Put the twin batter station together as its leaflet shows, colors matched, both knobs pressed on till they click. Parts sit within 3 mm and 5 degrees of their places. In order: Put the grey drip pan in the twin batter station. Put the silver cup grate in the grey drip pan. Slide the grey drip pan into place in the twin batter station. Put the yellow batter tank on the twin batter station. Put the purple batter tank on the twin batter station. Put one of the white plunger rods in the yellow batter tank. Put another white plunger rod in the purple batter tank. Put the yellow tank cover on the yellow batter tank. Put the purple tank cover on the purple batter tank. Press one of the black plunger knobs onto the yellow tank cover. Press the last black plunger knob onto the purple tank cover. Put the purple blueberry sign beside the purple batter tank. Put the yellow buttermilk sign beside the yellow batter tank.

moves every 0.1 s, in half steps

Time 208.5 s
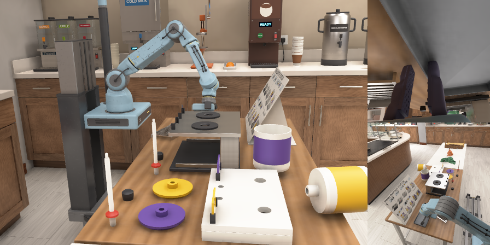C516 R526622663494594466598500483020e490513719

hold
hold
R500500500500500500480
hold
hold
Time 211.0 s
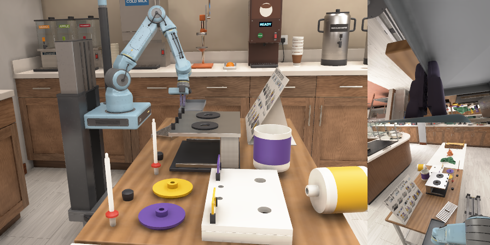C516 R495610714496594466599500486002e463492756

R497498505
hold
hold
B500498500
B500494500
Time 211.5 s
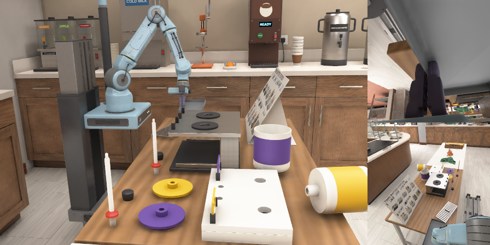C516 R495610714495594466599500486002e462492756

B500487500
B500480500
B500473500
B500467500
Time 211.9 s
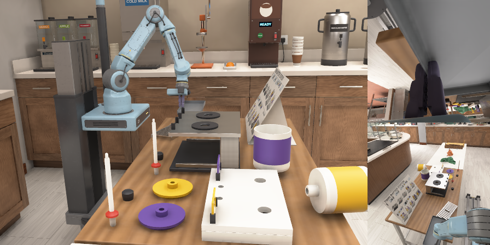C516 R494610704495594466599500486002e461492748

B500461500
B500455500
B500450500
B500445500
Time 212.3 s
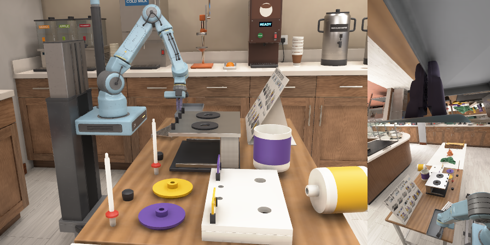C516 R491610684495594466599500486002e458492729

B501441500
B501438500
B500436500
B500433500
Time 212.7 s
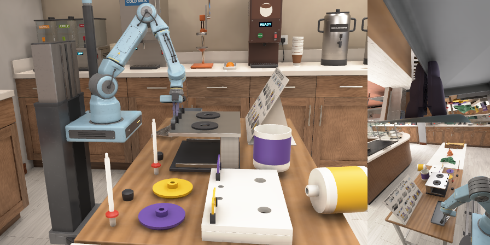C516 R487610657495594466599500486002e455492702

B500431500
B500430500
B500430500
B500431500
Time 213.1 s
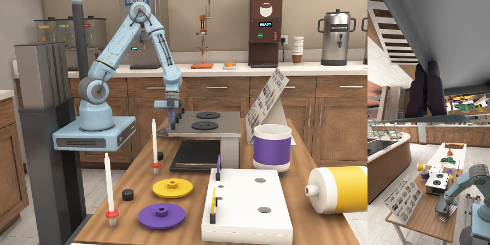C516 R483610627495594466599500486002e450492672

B500432500
B500433500
B500437500
B500439500
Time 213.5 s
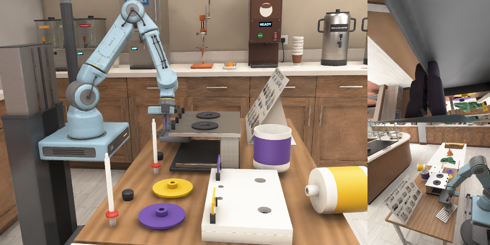C516 R479610598495594466599500486002e446492643

B501444500
B501448500
B499452500
B499457500
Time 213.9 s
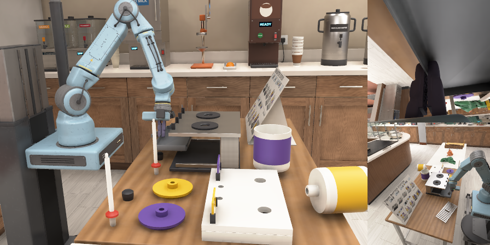C516 R475610576495594466599500486002e443492620

B501464500
B501470500
B500476500
B500483500
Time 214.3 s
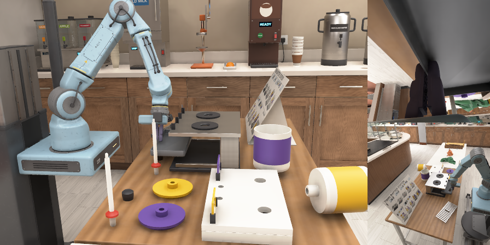C516 R474610564495594466599500486002e441492607

B500490500
hold
hold
R502500501
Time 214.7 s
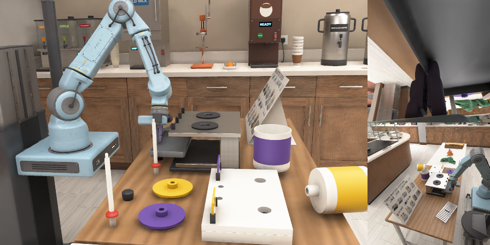C516 R474610562495594466599500486002e441492604

R513504503
R524508507
R526510504
R518506500
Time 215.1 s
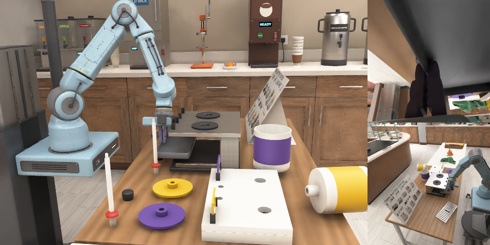C516 R478612563495594466599500486002e444494605

R510502500
hold
R500500500
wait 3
R508506498
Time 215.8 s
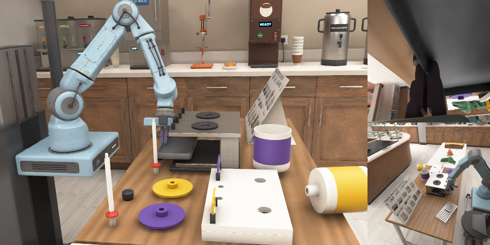C516 R479612563495594466599500486002e445495605

R516514498
R512518499498500500500
R504516499
R500514500
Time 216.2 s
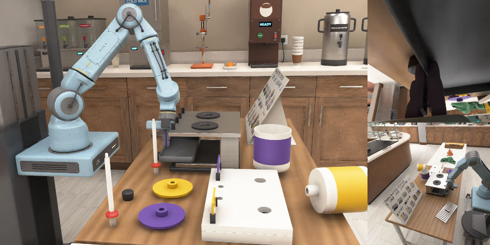C516 R481615563495594466599500486002e448498605

R500512500
hold
hold
hold
hold
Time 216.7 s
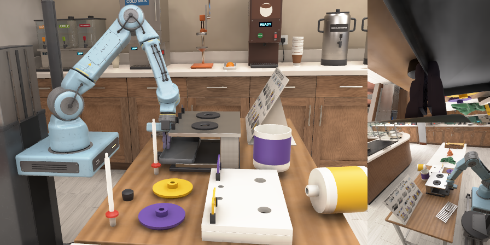C516 R481617563495594466599500486002e449499606

R500500500500500500520
hold
hold
hold
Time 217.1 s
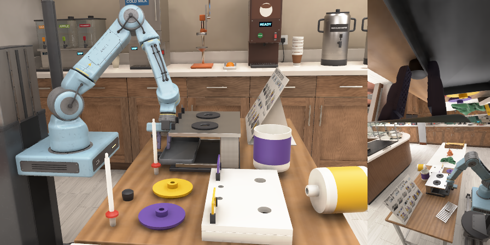C516 R481617563495594466599500486026e449499605

hold
R502498500500500498500
R504496499501500494500
R504488499499500488500
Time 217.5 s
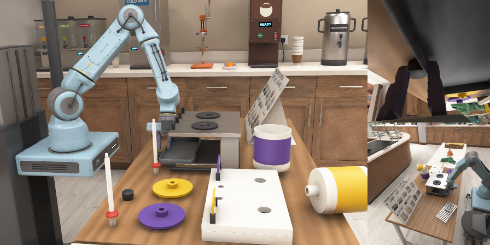C516 R482617563497594466599498486026e449499605

R503478503496498484500
R495466522496492483500
R489462542494486485500
R488474562492478492500
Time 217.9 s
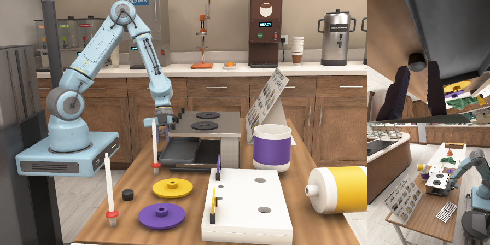C516 R481610567510592463599486492026e439494611

R492490578489470498500
R493498584488466503500
R495500583488466503500
R495500583488466503500
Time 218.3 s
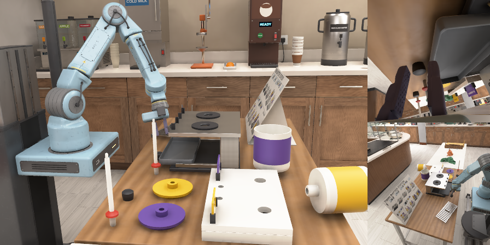C516 R479609585519589460598486517026e427496627

R493500584488466503500
R495500583488466501500
R496500585488466501500
R496498585488466501500
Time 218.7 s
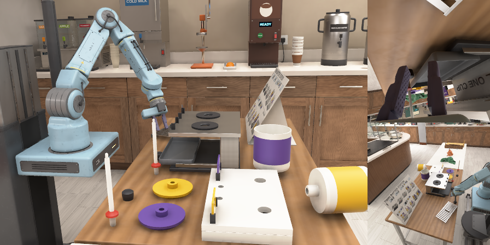C516 R478608604529586458590491542026e415500639

R495498583489468498500e447516537
R495500583489466497500
R496500585489466497500
R496500585489466497500
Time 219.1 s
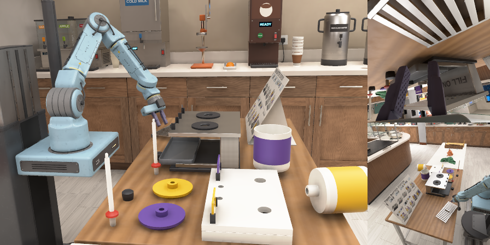C516 R477608622541582459576494564026e403505647

R496498585491466496500
R495498583491468496500
R496500579491470496500
R496500567491474498500
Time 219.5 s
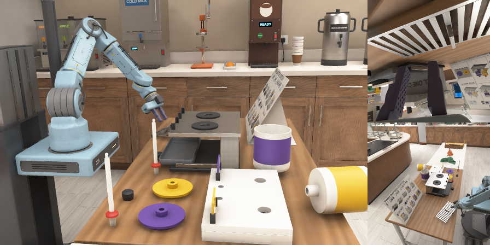C516 R476608641552577465558498581026e392510653

R496500552493478498500
R498500535496484499500
R499500523498492499500
R500500510
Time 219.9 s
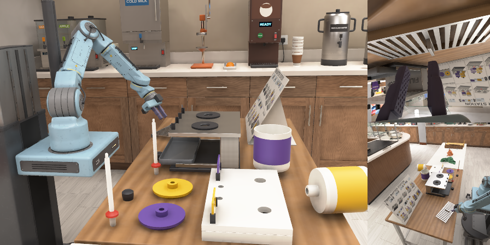C516 R475608649557575468548500588026e389512655

R499500504500498500500
R500500500
hold
hold
hold
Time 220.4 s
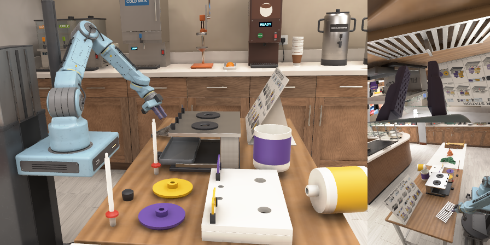C516 R475608650558575469548500588026e388512655

R519508493
R536518485
R543526481
R537526483
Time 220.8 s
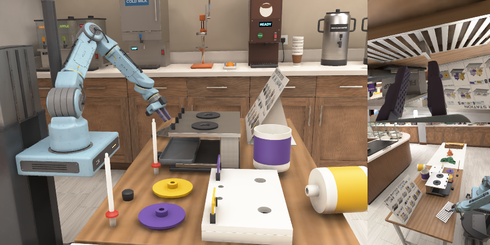C516 R481611647558575468548500588026e394515657

R526528490
R511530493
R499524496
R498514499
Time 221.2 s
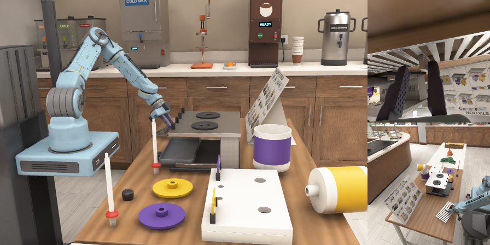C516 R485617645558575469548500588026e398520659

R498508500
hold
hold
hold
R500498500500500500474
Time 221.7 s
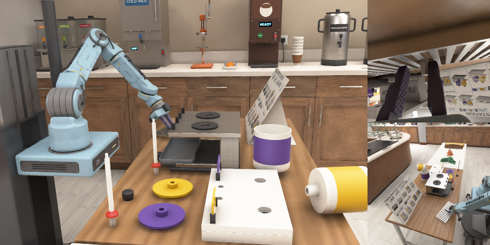C516 R484618645558575469548500588026e398521660

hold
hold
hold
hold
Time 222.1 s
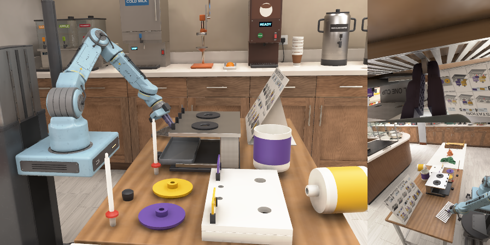C516 R484618645558575468548500588005e398520660

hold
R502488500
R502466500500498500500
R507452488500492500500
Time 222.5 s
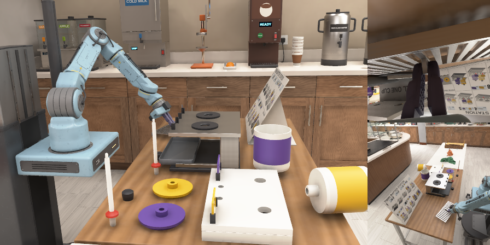C516 R485615645558576469547500588006e398518658

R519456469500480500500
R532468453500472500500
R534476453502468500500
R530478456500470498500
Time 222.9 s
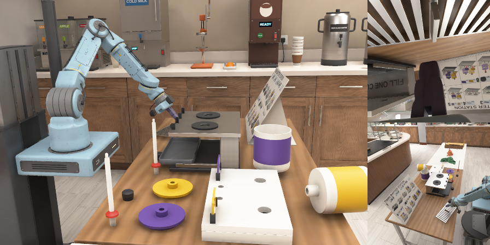C516 R491607637563576481529500596000e402510652

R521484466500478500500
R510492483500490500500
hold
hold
